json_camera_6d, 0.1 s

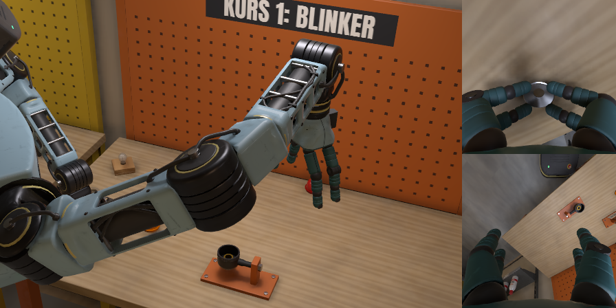R 128 42 1111, -2 84 54, -50 -48 72, 112, tips 19 -66 131, 19 66 131, -19 66 131, -19 -66 131. L -369 237 1580, -3 84 54, 50 48 -72, 18, tips 19 17 108, 19 -17 108, -19 -18 109, -19 17 108. Base. Camera 1067, 2 -84 -55
{"right": {"position": [0.128, 0.042, 1.111], "rotation": [-0.864, 0.257, -0.434, -0.503, -0.481, 0.718], "gripper": 0.112, "thumb": [0.019, -0.066, 0.131], "index": [0.019, 0.066, 0.131], "middle": [-0.019, 0.066, 0.131], "ring": [-0.019, -0.066, 0.131]}, "left": {"position": [-0.369, 0.237, 1.580], "rotation": [0.863, -0.257, 0.436, 0.505, 0.480, -0.717], "gripper": 0.018, "thumb": [0.019, 0.017, 0.108], "index": [0.019, -0.017, 0.108], "middle": [-0.019, -0.018, 0.109], "ring": [-0.019, 0.017, 0.108]}, "base": [0.000, 0.000, 0.000]}

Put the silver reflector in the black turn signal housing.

{"right": {"position": [0.128, 0.042, 1.111], "rotation": [-0.864, 0.256, -0.434, -0.503, -0.481, 0.718], "gripper": 0.112, "thumb": [0.019, -0.066, 0.131], "index": [0.019, 0.066, 0.131], "middle": [-0.019, 0.066, 0.131], "ring": [-0.019, -0.066, 0.131]}, "left": {"position": [-0.369, 0.237, 1.580], "rotation": [0.863, -0.256, 0.436, 0.505, 0.481, -0.717], "gripper": 0.003, "thumb": [0.019, 0.015, 0.107], "index": [0.019, -0.015, 0.107], "middle": [-0.019, -0.014, 0.107], "ring": [-0.019, 0.014, 0.107]}, "base": [0.000, 0.000, 0.000]}
